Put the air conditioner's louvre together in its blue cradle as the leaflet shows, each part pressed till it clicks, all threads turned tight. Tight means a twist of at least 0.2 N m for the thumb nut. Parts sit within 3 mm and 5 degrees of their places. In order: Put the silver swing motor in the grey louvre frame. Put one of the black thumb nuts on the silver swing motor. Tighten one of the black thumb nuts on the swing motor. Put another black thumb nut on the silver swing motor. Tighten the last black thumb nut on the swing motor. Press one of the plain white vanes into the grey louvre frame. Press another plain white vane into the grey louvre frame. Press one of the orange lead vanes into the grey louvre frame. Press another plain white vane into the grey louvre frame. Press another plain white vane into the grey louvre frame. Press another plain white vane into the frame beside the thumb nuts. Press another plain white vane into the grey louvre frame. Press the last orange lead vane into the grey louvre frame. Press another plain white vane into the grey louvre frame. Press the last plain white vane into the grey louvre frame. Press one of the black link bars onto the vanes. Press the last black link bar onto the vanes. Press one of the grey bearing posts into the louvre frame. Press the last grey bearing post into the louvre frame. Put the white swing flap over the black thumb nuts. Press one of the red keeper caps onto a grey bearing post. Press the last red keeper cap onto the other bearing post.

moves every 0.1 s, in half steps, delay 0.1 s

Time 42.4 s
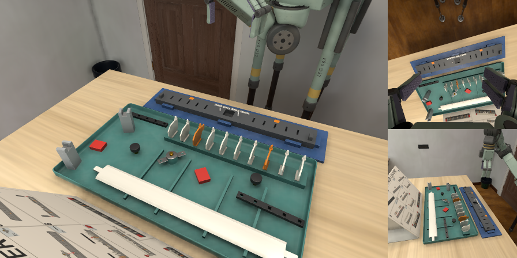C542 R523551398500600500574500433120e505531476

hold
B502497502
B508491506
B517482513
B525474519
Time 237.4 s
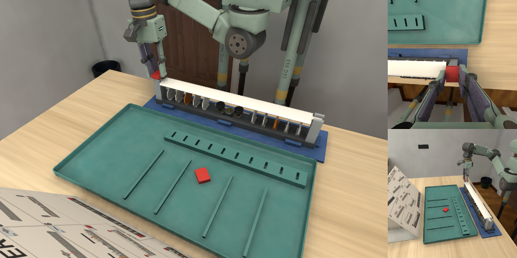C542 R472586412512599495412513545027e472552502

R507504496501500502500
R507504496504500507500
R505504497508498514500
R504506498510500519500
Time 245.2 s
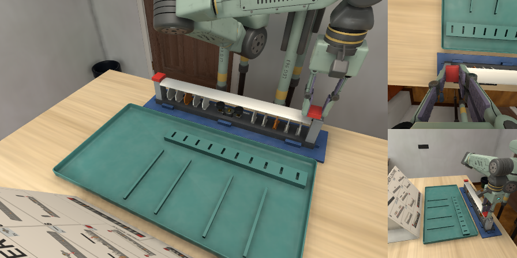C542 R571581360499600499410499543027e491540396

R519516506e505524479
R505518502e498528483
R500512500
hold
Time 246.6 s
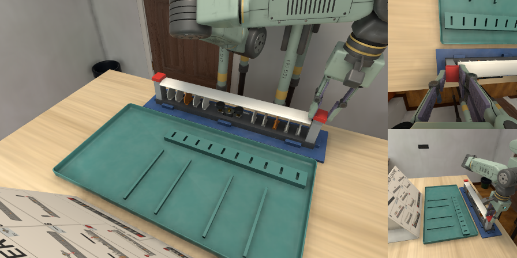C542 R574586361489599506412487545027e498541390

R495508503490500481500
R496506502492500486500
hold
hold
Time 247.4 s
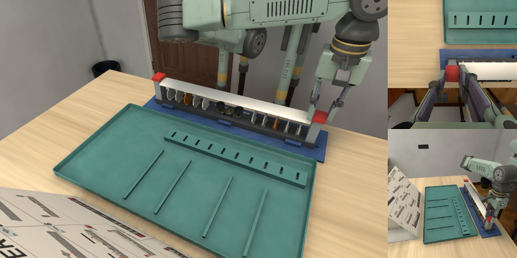C542 R574587361499600500411500546027e491544393

R502520499
R502524499
R501526497
R501522497
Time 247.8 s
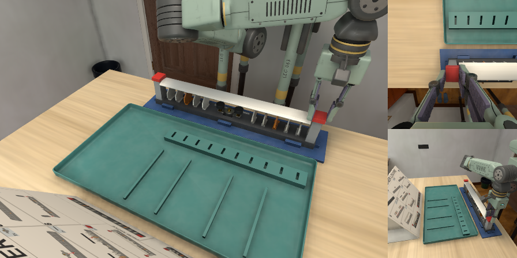C542 R574587361500600499411500546027e491545393

R499516498
R500506500
R500502500
R500498500
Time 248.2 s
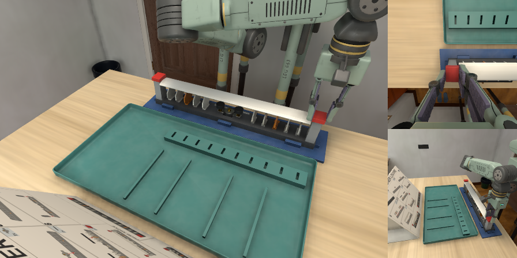C542 R574587361500600500411500546027e491545393

hold
R500496500
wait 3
R500498500501500502510
R500498500501500502509
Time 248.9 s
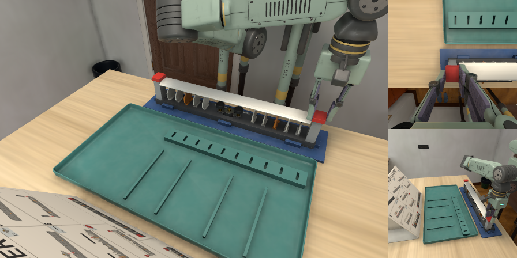C542 R574587361500600500411501546027e491544394

hold
hold
hold
hold
R500476500e502498499
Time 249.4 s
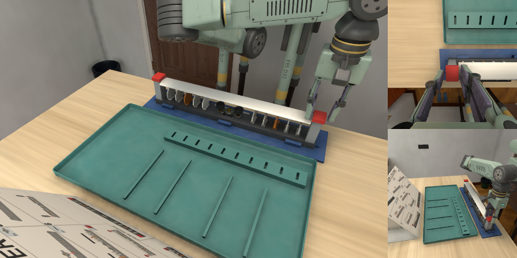C542 R574587361500600500411500546036e491544393

R499452498
R499440498
R499442498500500500505
R496450493
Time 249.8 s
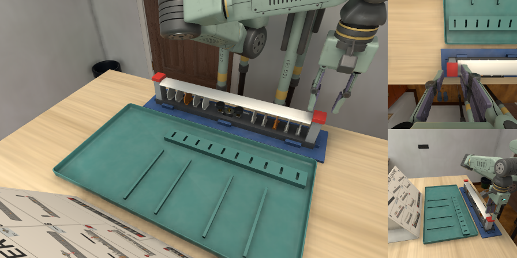C542 R573579361500600500411500546036e493541394

R493462488500500500514
R491472480
R489480476500500500511
R487490475
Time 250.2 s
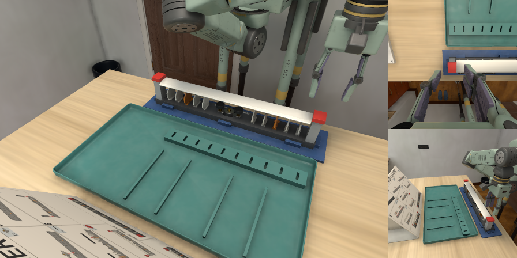C542 R572569358500600500411500546051e495538395

R488496477500500500506
R491498484
R494498489
R497500495
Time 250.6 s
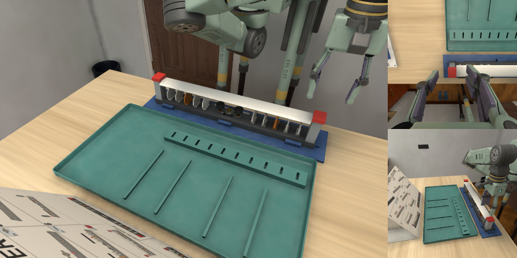C542 R570568354500600500411500546060e495538394

hold
hold
hold
hold
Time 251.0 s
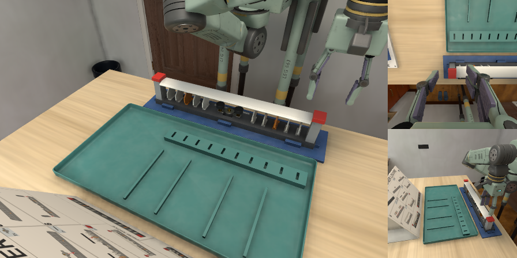C542 R569568353500600500411500546060e495538394

hold
hold
hold
hold
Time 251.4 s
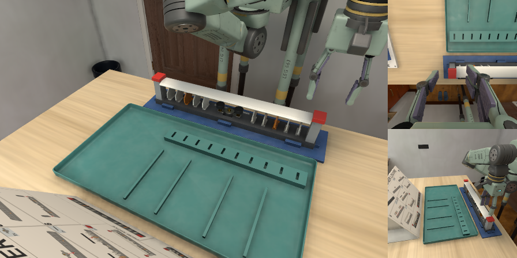C542 R569568353500600500411500546060e495538394

hold
hold
hold
hold
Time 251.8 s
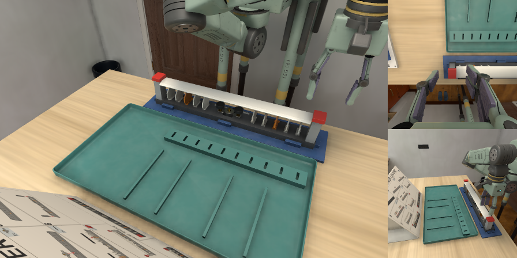C542 R569568353500600500411500546060e495538394

done
